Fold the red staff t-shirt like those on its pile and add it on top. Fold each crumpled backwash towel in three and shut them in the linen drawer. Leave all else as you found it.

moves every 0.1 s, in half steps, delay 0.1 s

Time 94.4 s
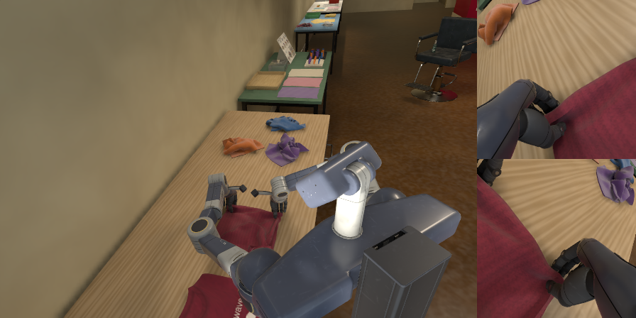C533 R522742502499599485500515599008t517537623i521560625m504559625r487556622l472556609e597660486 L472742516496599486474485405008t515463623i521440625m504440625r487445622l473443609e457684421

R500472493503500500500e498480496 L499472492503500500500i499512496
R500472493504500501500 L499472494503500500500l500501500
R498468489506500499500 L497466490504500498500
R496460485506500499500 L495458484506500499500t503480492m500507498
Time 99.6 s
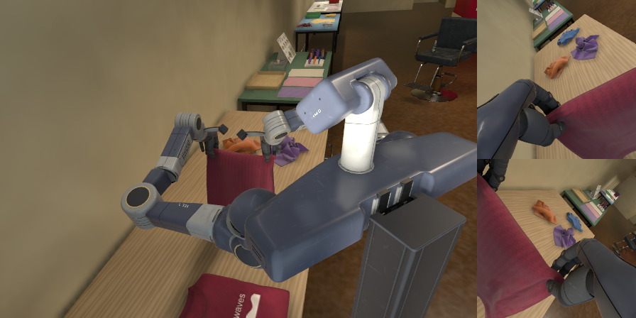C533 R514650478499599510493490599007t517538623i521560625m504559625r487556622l472555609e586601481 L465650492502599510479510403006t515463624i521441626m504442626r487448622l472447609e433623391

hold
hold
hold
hold
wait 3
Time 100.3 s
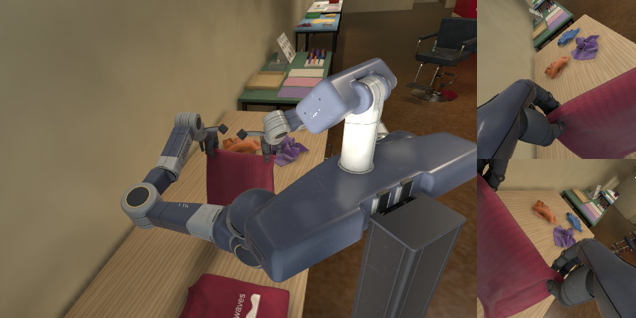C533 R514650478499599510493490599007t517538623i521560625m504559625r487556622l472555609e586601481 L465650492502599510479510403006t515463624i521441626m504442626r487448622l472447609e433623391

hold
hold
Re499514504
Re494534511
Re490544513
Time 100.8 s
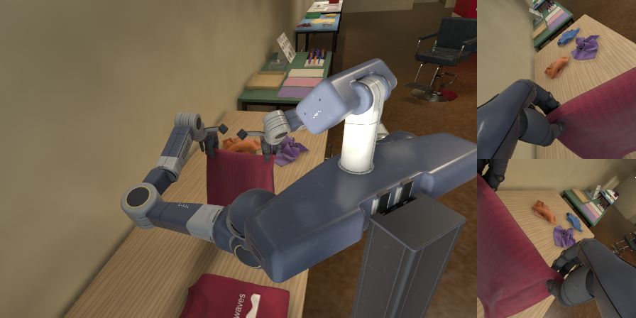C533 R515650478499599511493489599007t517538623i521560625m504559625r487556622l472555609e586602482 L465650492502599510479510403006t515463624i521441626m504442626r487448622l472447609e433623391

hold
hold
R504498498
hold
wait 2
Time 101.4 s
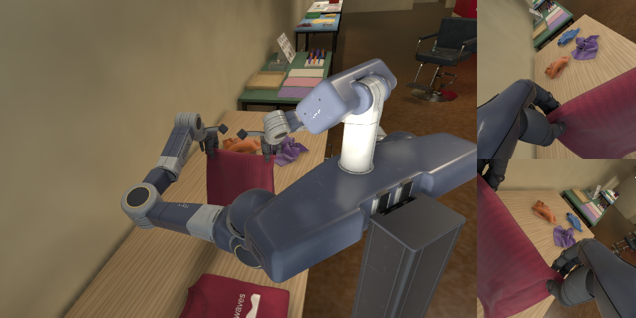C533 R515650478499599510493489599007t517538623i521560625m504559625r487556622l472555609e585608483 L465650492502599510479510403006t515463624i521441626m504442626r487448622l472447609e433623391

B500499501
B498497507
B495494517
B492489527
B489485537
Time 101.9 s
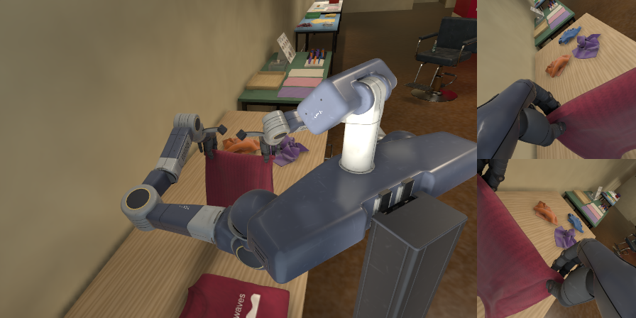C533 R513650477499599510491490599007t517538623i521560625m504559625r487556622l472555609e584608484 L463650490502599510481510402006t515463624i521441626m504442626r487448622l472447609e434623387

Rt500518493 B486482545
Lm500509496 B485479553
B483476560
B481473567
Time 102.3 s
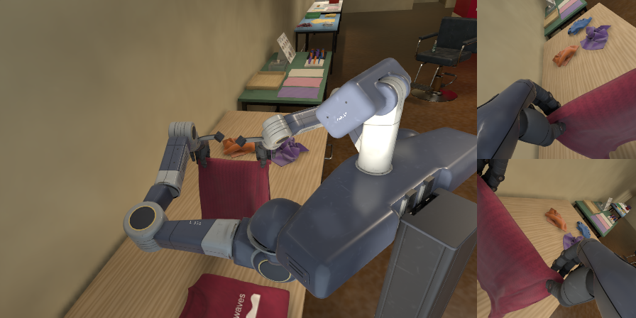C533 R509649469498599510478489597007t518538623i521560625m504558625r487555622l472555609e578608485 L458649474500599510495510401006t514463624i521442626m504442626r487448622l472447609e442623369

Ri499486495r500498499l500499500 B480471572
B480469575
B479469577
Rr501498500 B478468579
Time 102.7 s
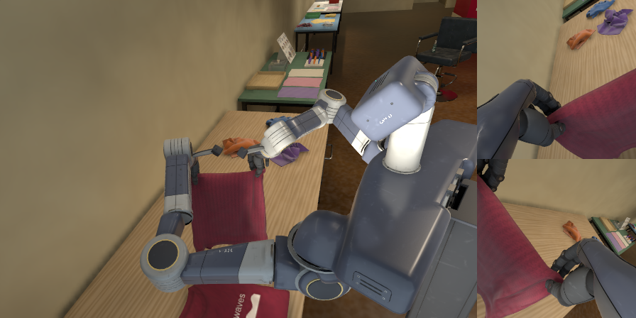C533 R504650455496599510457489590006t519538623i521560625m504558625r487555622l472555609e568608485 L452650449498599510516510402006t513463624i522442626m504442626r487448622l472447609e460623343

B478468579
B479469578
B479470575
B480471571
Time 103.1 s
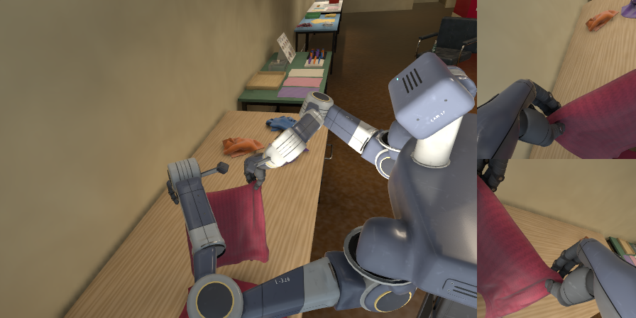C533 R502650438493599508437489577006t519538623i521560625m504558625r488554622l472554609e557608483 L454649420496599510539510409006t513463624i522442626m504442626r487448622l472447609e487624319

Rt498518493 B482473566
B483476559
L502498501 B485479552
B487483544
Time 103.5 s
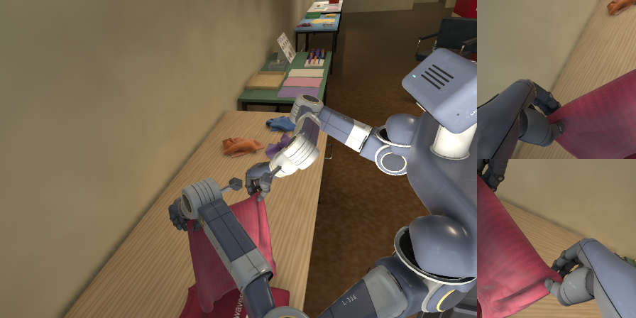C533 R504650424492599507423489563006t520538623i521560625m504558625r488554622l472554609e548608479 L460649397494599508557510419006t512463624i522442626m504442626r487448622l472447609e513624305

B490486536
Rt498518493 B493490526
B495494516
hold
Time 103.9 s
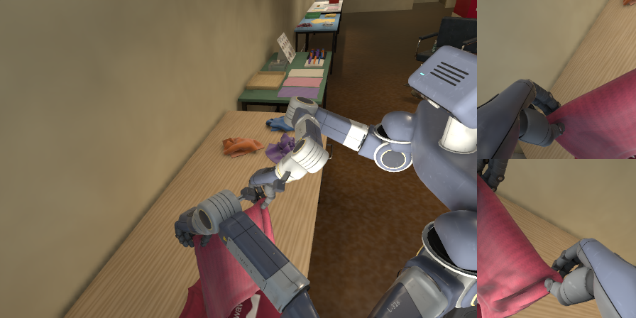C533 R506650417491599506416489553006t520538623i521560625m504558625r488554622l472554609e543608476 L466649384493599508566510426006t512463624i522442625m504442626r487448622l472447609e528624299

Ri499485495
hold
Rm501494497
Rt497519492i500485495r500498500
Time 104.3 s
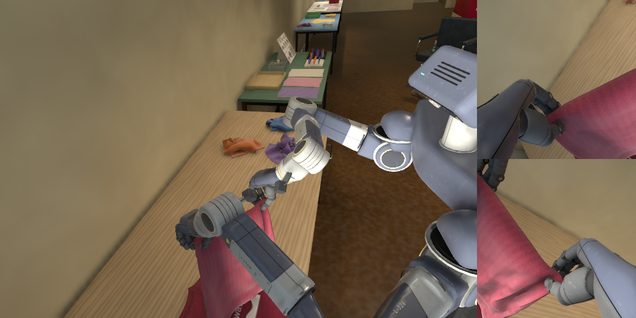C533 R506650416491599506416490552006t520538623i520560626m504557625r488553622l472554609e543608476 L466650383493599508567510426006t512463624i522442625m504442626r487448622l472447609e530623298

Rm500494498
Rm500494498
Rr500499499l501499500
hold
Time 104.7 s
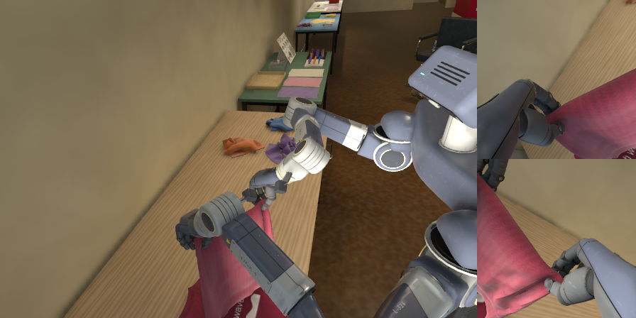C533 R506650416491599506416489552005t520538623i520560626m504557625r488553622l472554609e543608476 L466649383493599508567510426006t512463624i522442625m504442626r487448622l472447609e530623298

Rr500499499
hold
R502498501
R485498504502496501500e505492506 L491498496500496500500
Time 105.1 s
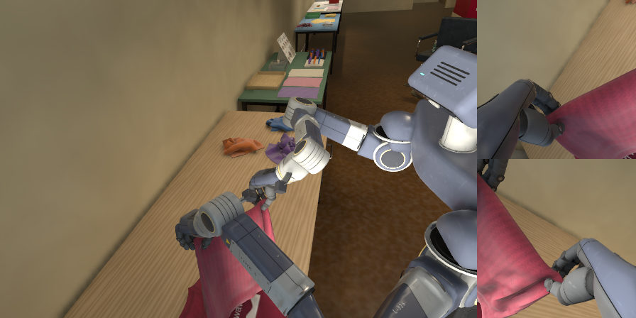C533 R506650416491599506416489552005t520538623i520560626m504557625r487552622l473553609e543608476 L466649383493599508567510426006t512463624i522442625m504442626r487448622l472447609e530623298

R464500505500490503500i500485495e508490509 L477498490502490501500
R454500505500488503500e506500512 L470500490500488503500
R452498507500488503500m500494497e504504511 L470500490500488503500
R452498507500490503500t497520492 L470500490502488501500
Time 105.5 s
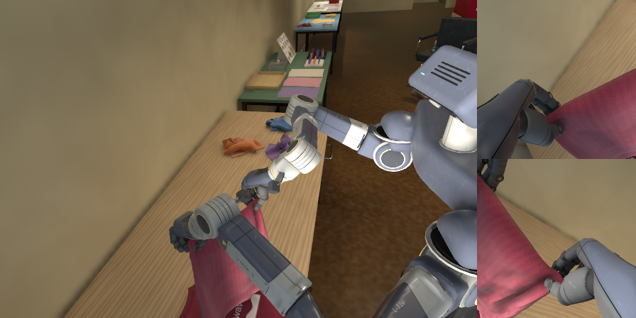C533 R499650416490599506413488548005t520538623i521559626m504557625r487552622l473553609e544607477 L461650381492599508571511430006t512463624i522442625m504442626r487448622l472447609e529623299

R452498507500490503500i499485494l500499500 L471500489503488502500
R454500505500488503500r500498500 L471500489502488504500
R452500507500488503500 L471498489500488503500
R452498507500488503500e499506502 L470498490500488503500
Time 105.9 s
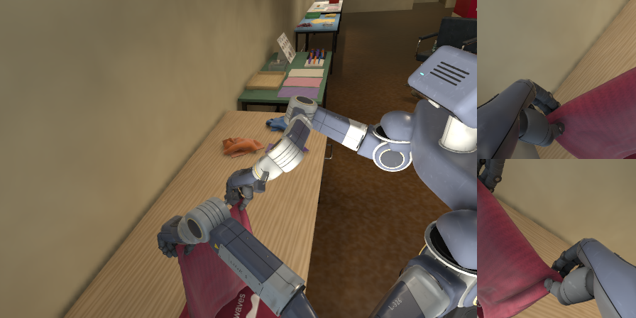C533 R488650418488599506409487540005t521538624i520559626m504556625r487552622l473553609e544608478 L454650379490599509577513437006t512463624i522442625m504442626r487448622l472447609e528623300

R452498507500488503500m501494498e498504499 L472498491500488503500
R451498506500488503500e497508498 L473498490500488503500
R450498503499488504500 L473498490500488503500
R452498504499488504500 L472498491502488504500
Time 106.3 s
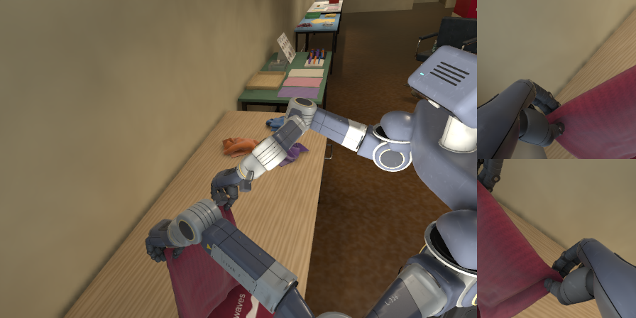C533 R477650419487599505406486532005t521538624i520559626m504556625r487551622l473553609e544610478 L447650377488599508582515444006t512463624i522442625m504442626r487448622l472447609e527623303

R452498504500488503500m500494497 L472498491502488504500
R451498506502490504500 L472498491502488501500
R451498506501490506500e493508490 L474498491502488501500e488492519
R450498503499488504500e491508488 L474498491500488503500e494492518
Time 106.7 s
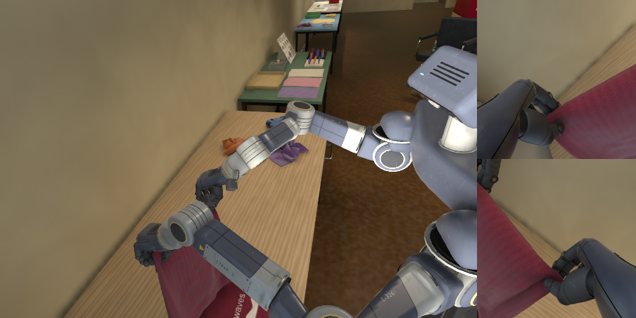C533 R465650419485599504404484524005t521538624i520559626m504556625r487551622l473553609e543612477 L440650375485599508586517452006t512463624i522443625m504442626r487448622l472447609e526623306

R450496503500488503500e489512484 L473498493500488503500e492496521
R449498502500488503500e489514482 L472498494500488503500e490498523
R449498502499488504500 L473498493500488503500
R449498502499488504500 L473498493500488503500
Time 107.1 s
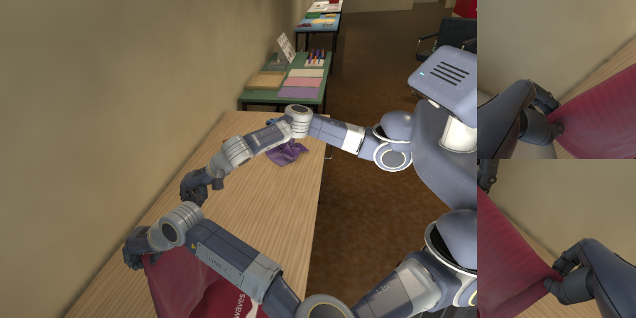C533 R454650420483598503403482515005t521538624i520559626m504556625r487551622l473553609e541614474 L433650373483598507590518460006t512463624i522443625m504442626r487448622l472447609e524621309

R449498502499488504500 L473498493500488503500
R448498503499488504500 L473496493500488503500
R452498501500488503500 L475496494500488503500
R472496501 L485498496
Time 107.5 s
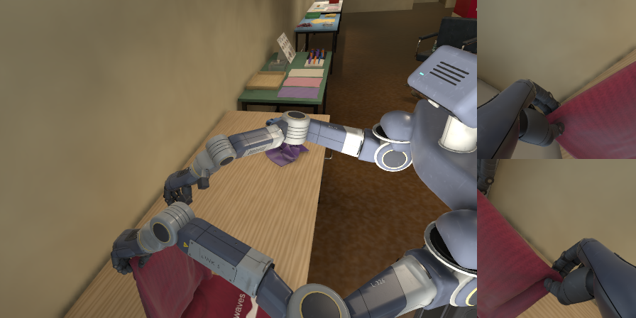C533 R442650420481598501402481507005t521538624i520559626m504556625r487551622l473553609e538617469 L426650371481598506593520468006t512463624i522443625m504442626r487448622l472447609e523621313

R492496501500498503500i500485495 L497498498500498503500
hold
hold
Rt497521492i499484494
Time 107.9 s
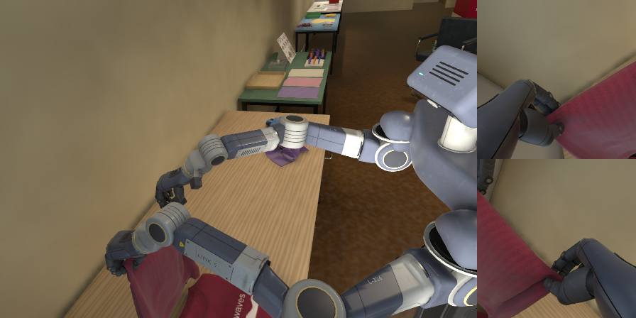C533 R437650420480598501402480504005t521538624i521559626m504556625r487551622l473553609e537618466 L423650370480598506593521471006t512463624i522443625m504442626r487448622l472447609e522621315

hold
hold
Rm501493497l500499500
Rr500499500
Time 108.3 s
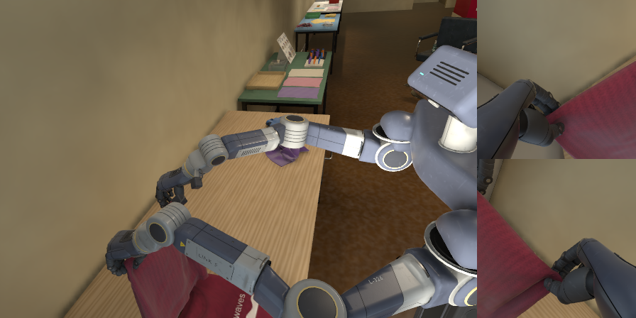C533 R437650420479598501402479504004t521538624i520559626m504556625r487551622l473553609e537618466 L424650371480598506593521471006t512463624i522443625m504442626r487448622l472447609e522621315

hold
hold
Rr500499499
hold
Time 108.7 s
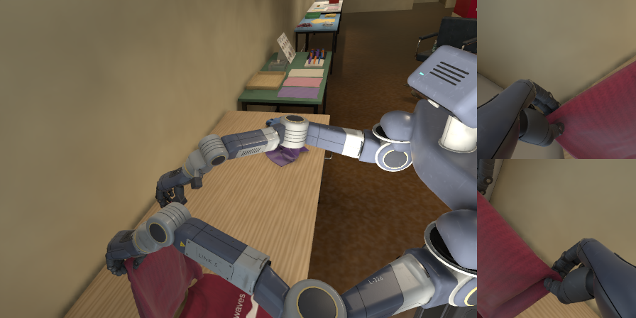C533 R437650420479598501402479504004t522538624i520559626m504555625r487551622l473552609e537618466 L424650371480598506593521471006t512463624i522443625m504442626r487448622l472447609e522621315

hold
hold
hold
hold
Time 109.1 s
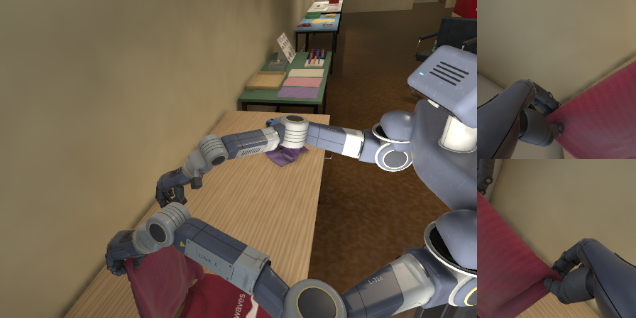C533 R437650420479598501402479504004t522538624i520559626m504555625r487550622l473552609e537618466 L424650371480598506593521471006t512463624i522443625m504442626r487448622l472447609e522621315

hold
L504498501
hold
hold
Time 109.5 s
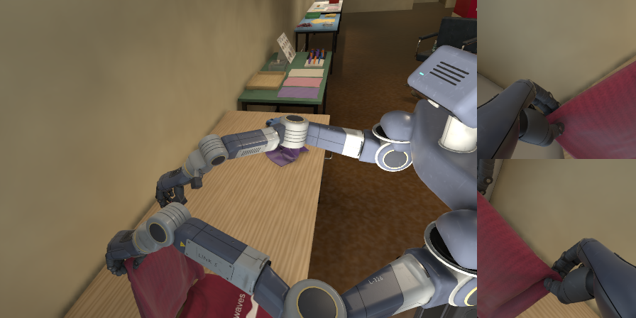C533 R437650420479598501402479504004t522538624i520559626m504555625r487550622l473552609e537618466 L424650371480598506593521471006t512463624i522443625m504442626r487448622l472447609e522621315

hold
hold
hold
hold
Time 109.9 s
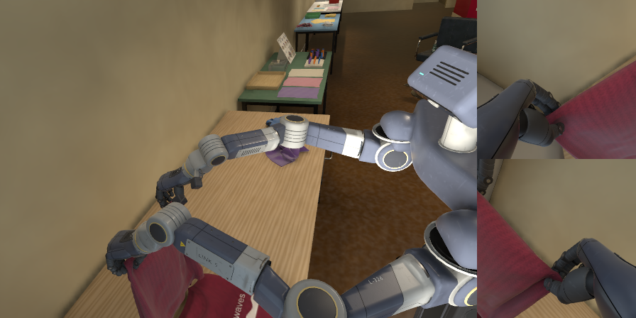C533 R437650420479598501402479504004t522538624i520559626m504555625r487550622l473552609e537618466 L424650371480598506593521471006t512463624i522443625m504442626r487448622l472447609e522621315

hold
hold
hold
hold
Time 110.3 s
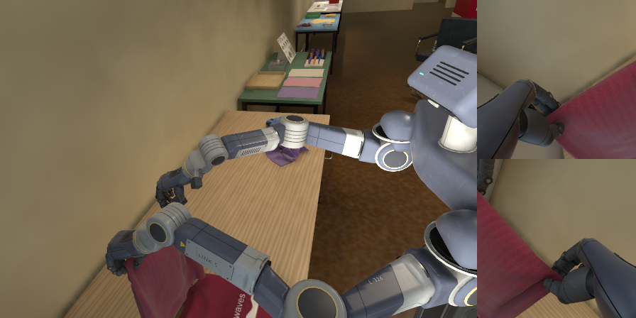C533 R437650420479598501402479504004t522538624i520559626m504555625r487550622l473552609e537618466 L424650371480598506593521471006t512463624i522443625m504442626r487448622l472447609e522621315

hold
hold
hold
R495504506501500508500 L495502504502500507500
R489508512501500516500e503510512 L487508508504500515500
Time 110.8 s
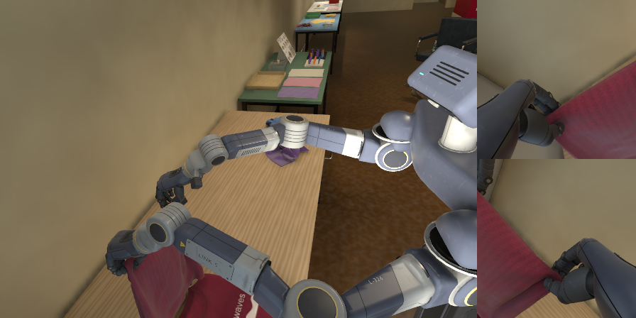C533 R437650420479598501402479504004t522538624i520559626m504555625r487550622l473552609e537618466 L424650371480598506593521471006t512463624i522443625m504442626r487448622l472447609e522621315

R486512512501502518500e505512514 L486512509504498518500
R487512510500502520500e503512512 L486510509504498518500
R487510510500502520500 L486510509505500516500
R486508509501502518500 L486510509507500518500e500520500
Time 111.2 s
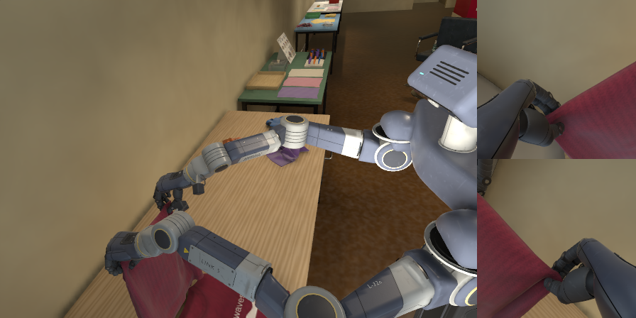C533 R433653422467594502406467504004t522538624i520559626m504556625r487550622l473552609e538620470 L419652372468594509590533473006t512463624i522443625m504442626r487448622l472447609e522624314

R484510511500500517500 L486510509506500519500e500514500
R488514509500500517500 L488514509504500518500
R499524504 L499524504
R513536500 L513534500502500504500
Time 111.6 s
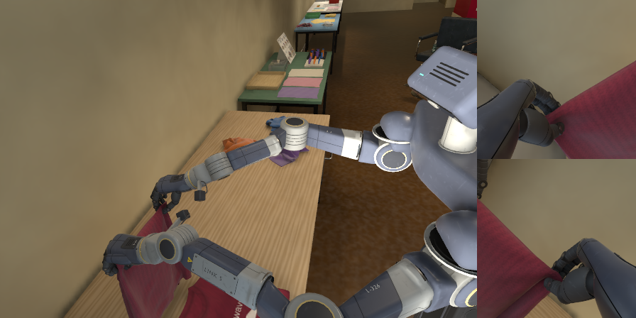C533 R429655424455589502411455505004t521539624i520559626m504556625r487550622l473552609e538624472 L415655375456589513585546474005t512463624i522442626m504442626r487448622l472447609e522628313

R525528496 L525528493
R534514491e506506515 L536512489
R538504489e508500516 L541506488
R540504490e504504511 L540506490
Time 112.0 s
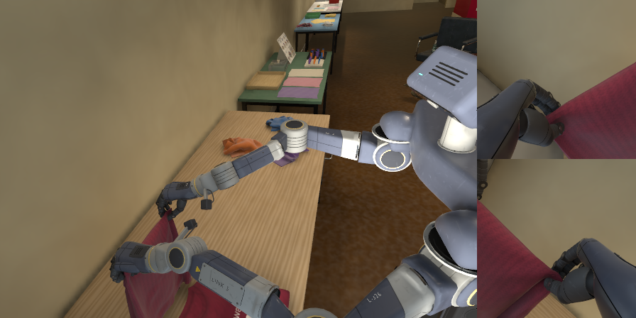C533 R433661423454589502412454505004t521539624i520559626m504556625r487550622l473552609e540627475 L419661374455588514584547474005t512463624i522442626m504442626r487448622l472447609e525632308

R539508491e506504512 L537508490
R537508490e506504512 L536506489
R536506492e504504511 L537506490
R538508489e504506511 L538508489
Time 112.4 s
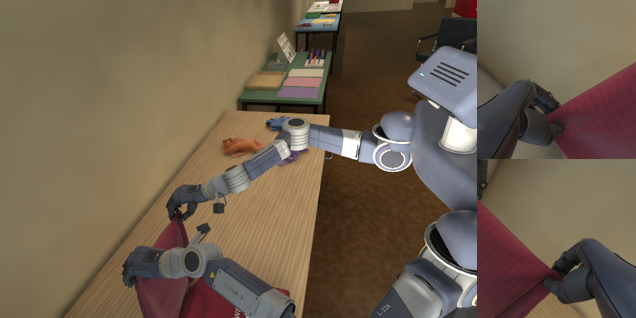C533 R441663421453588502412453505004t521539624i520559626m504556625r487550622l473552609e541627478 L427663371455588514584547474005t512462624i522442626m504442626r487448622l472447609e528634301

R541514488500500503500e504508511 L541514488
R543522489 L544522488
R543524489500500503500 L543524489500500503500
R544524488 L543524489
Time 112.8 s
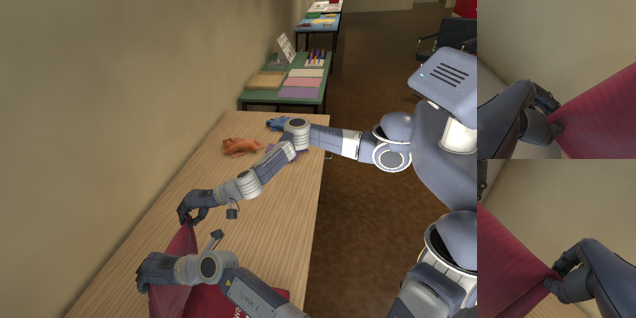C533 R449666418452588503412452505004t521539624i520559626m504556625r487550622l473552609e543629481 L435666368455588514584547474005t512462624i522442626m504442626r487448622l472447609e533638295

R544524488 L544524488e524522478
R543524489500500503500 L544524488500500503500
R543524489 L544524488
R540524490e503516502 L540524490
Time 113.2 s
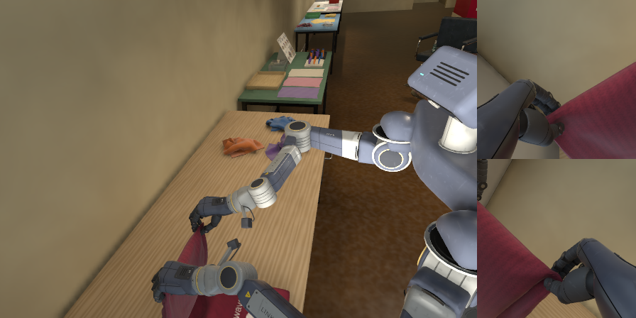C533 R458672415451587503413451505004t521539624i520559626m504556625r487550622l473552609e544633483 L444672366452587514583550475005t512462624i522442626m504442626r487448622l472447609e539645289

R526514495e502506501 L525514493
Re500500500
L502498501500500500500
hold
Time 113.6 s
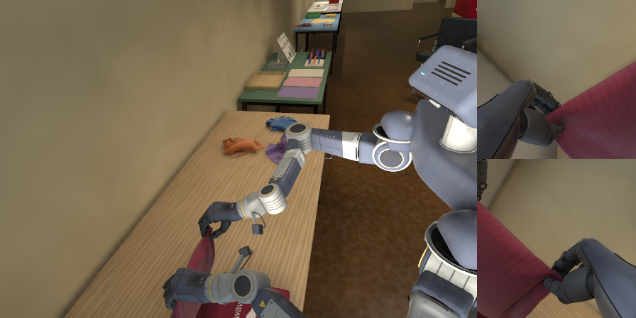C533 R463675414450587503413450505004t521539624i520559626m504556625r487550622l473552609e545635483 L449675364452587514583550475005t512462624i522442626m504442626r487448622l472447609e543649287

hold
hold
L506496499
hold
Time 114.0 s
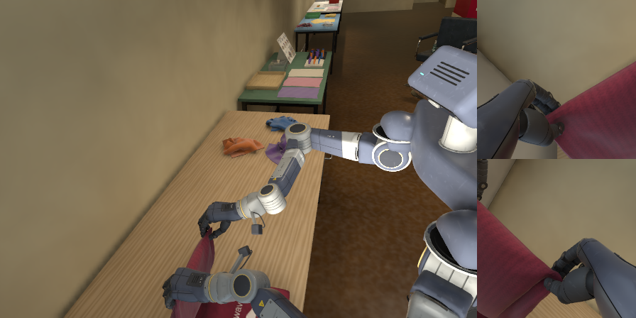C533 R463675414451587503413450504004t521539624i520559626m504556625r487550622l473552609e545635483 L449675364452587514583550475005t512462624i522442626m504442626r487448622l472447609e543649287

hold
hold
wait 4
R518512496500500503500 L518512496500500503500
R533526492 L533526489
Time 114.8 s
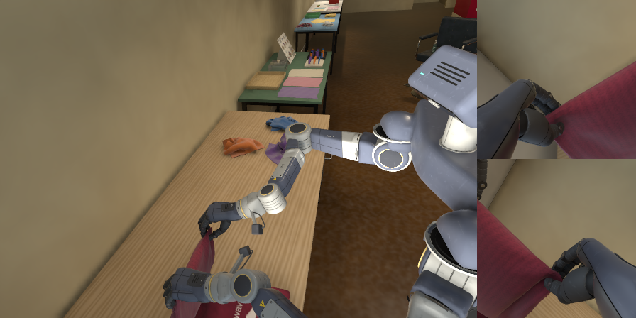C533 R463675414451587503413450504004t521539624i520559626m504556625r487550622l473552609e545635483 L449675364452587514583550475005t512462624i522442626m504442626r487448622l472447609e543649286

R540530490499500504500 L538530489500500503500
R540530490e502522497 L540530490500500503500
R537532490500500503500e501518496 L537530490500500503500
R536530489500500503500e500522493 L537530490500500503500
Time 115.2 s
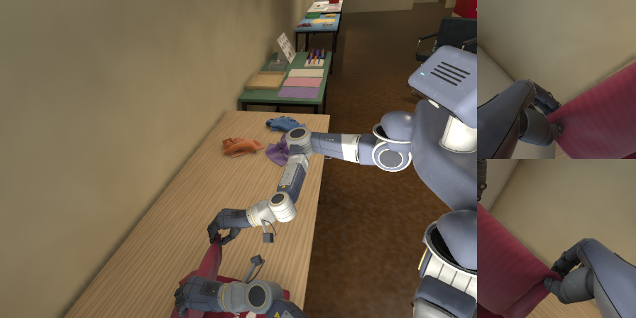C533 R471681412448586503414448505004t521539624i520559626m504556625r487551622l473552609e546640483 L457681362450586515582552475005t512462624i522442626m504442626r487448622l472447609e551658284

R537532490e502524494 L537532490502500501500
R539530491500500503500 L537532490502500501500
R539530491 L537530490502500504500
R537532490500500503500 L537530490
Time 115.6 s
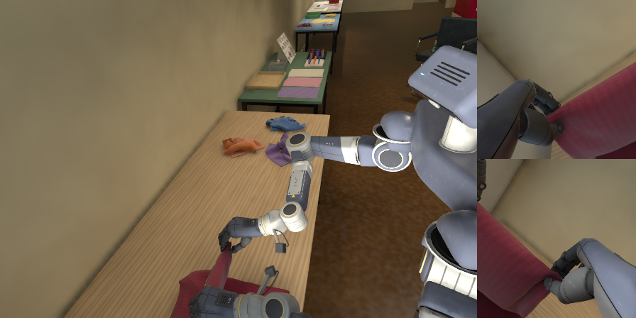C533 R478688409447585503416447504004t521539624i520559626m504556625r487551622l473552609e546646482 L464688359449585515581553475005t512462624i522442626m504442626r487448622l472447609e560666283

R534532491 L534530491500500503500e544526498
R533532492500500503500 L534532491500500503500
R533532492499500504500e503522490 L533534492500500503500
R533532492499500504500e503522490 L532534491500500503500
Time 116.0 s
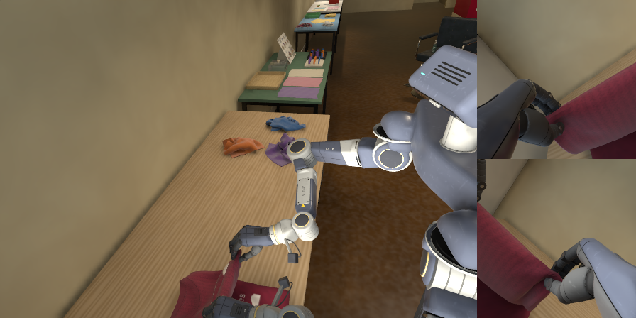C533 R485696407445583503417445504004t521539624i520559626m504556625r487551622l473552609e547652481 L472696357447583516580556476005t512462624i522442626m504442626r487448622l472447609e571673283

R533532492e502524487 L533532489502500504500
R533534492500502503500e504526485 L534532491502500504500
R533534492501500506500e504524485 L533532492500500503500
R533532492 L533532492500500503500
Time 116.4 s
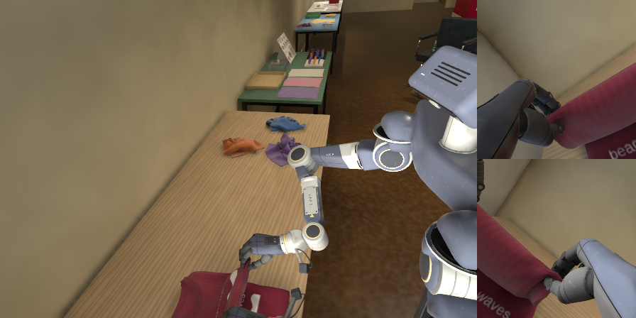C533 R492703405443582503418443504004t521539624i520559626m504556625r487551622l473552609e548657478 L478703355444581517578558477005t512462624i522442626m504442626r487448622l472447609e584680285

R533532492500500503500 L533534492500500503500
R530530493500500503500 L530530493500500503500
R521520496500500503500 L519518494
hold
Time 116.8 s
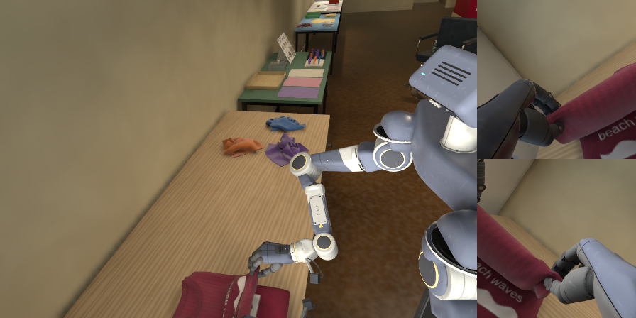C533 R499710403441580503420440504004t521539624i520559626m504556625r487551622l473552609e550662475 L485710353442580517576560477005t512462624i522442626m504442626r487448622l472447609e597685290

hold
hold
hold
hold
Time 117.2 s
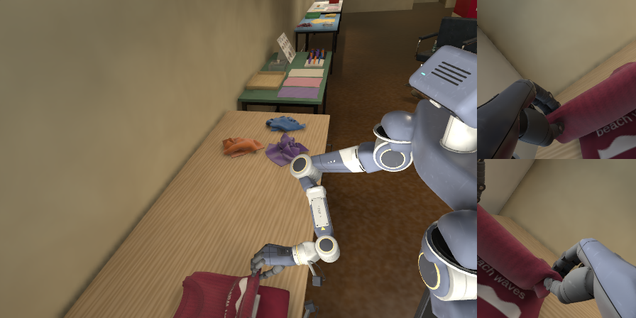C533 R499711403440580503420440504004t521539624i520559626m504556625r487551622l473552609e550663475 L485711353443580517577560477005t512462624i522442626m504442626r487448622l472447609e597685290

R511508498 L512508497500500503500
R521520496500500503500 L521520496
R524524495499500504500 L524524495500500503500e530504510
R524524495 L522524494500500503500e519492494
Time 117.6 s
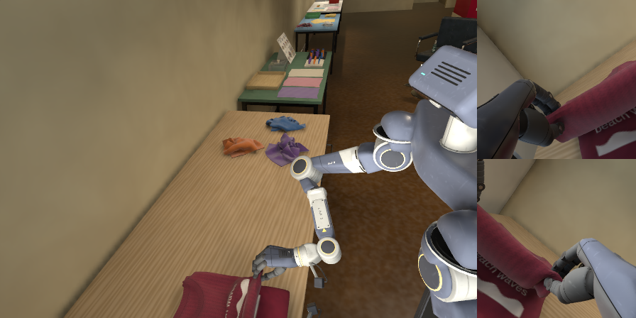C533 R501714402440580503420440504004t521539624i520559626m504556625r487551622l473552609e550665474 L487713352442579517576561477005t512462624i522442626m504442626r487448622l472447609e602687293

R522524494500500503500 L522524494500500503500e509484482
R522524494 L523524492e501480476
R524524495500500503500 L523524492502500501500e499480474
R524524495 L522524494502500504500e498480479
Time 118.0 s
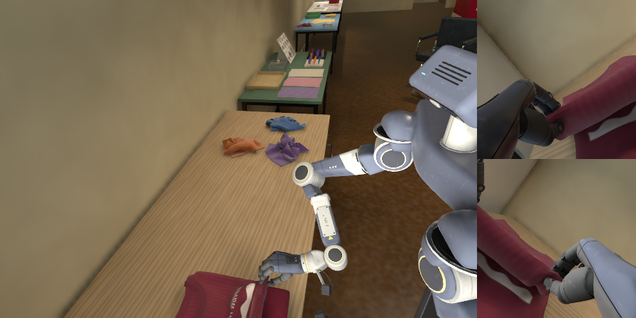C533 R506719401438578503422438504004t521539624i520559626m504556625r487551622l473552609e552669471 L492719351440578518575562477005t512462624i522442626m504442626r487448622l472447609e605684290

R524524495500500503500 L524524495e499482482
R524524495499500504500 L524524495500500503500e498484483
R525524493499500504500 L525524493502500504500e492484481
R525524493499502504500 L525524493502500504500e483478475
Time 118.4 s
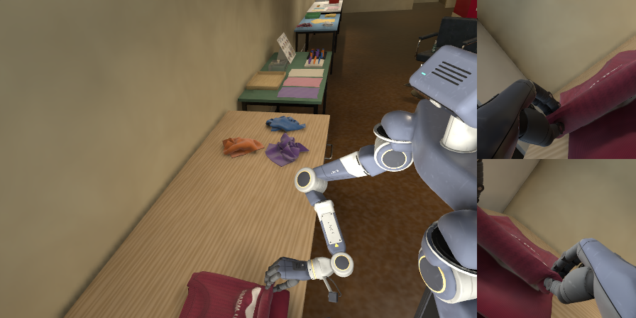C533 R510725399436577503423436504004t521539624i520559626m504556625r487551622l473552609e553673468 L496725349438577518573564477005t512462624i522442626m504442626r487448622l472447609e604680286

R525524493499500504500 L525524493502500504500e475476474
R524522495502500504500 L524522495502500504500e471476476
R516514499 L515514496
R507504500
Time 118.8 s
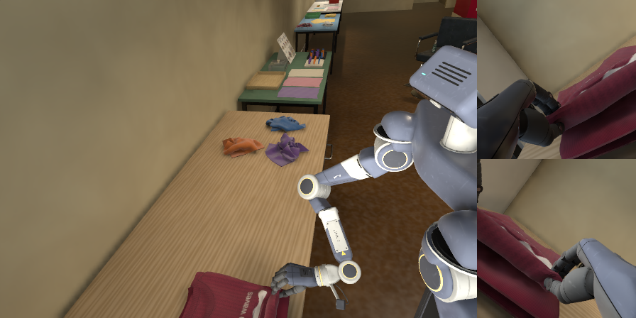C533 R515730398434575504425433504004t521539624i520559626m504556625r487551622l473552609e556678465 L501730348436574520571567478006t512462624i522442626m504442626r487448622l472447609e600675280

hold
hold
hold
hold
R507502500499500502500 L506500499500500503500
